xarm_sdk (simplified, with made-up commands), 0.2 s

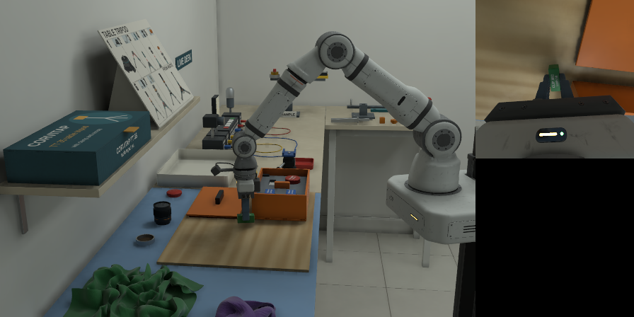R 621 -87 45, 0 -1 -100, -12 -99 1, 19. Base. Camera 923 1564 743, -16 -94 -29, -98 17 -2
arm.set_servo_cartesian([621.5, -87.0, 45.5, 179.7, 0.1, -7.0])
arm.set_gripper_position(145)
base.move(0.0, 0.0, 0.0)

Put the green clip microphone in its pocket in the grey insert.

arm.set_servo_cartesian([622.1, -87.4, 83.9, 179.7, 0.1, -6.9])
arm.set_gripper_position(0)
base.move(0.1, 0.0, 0.0)
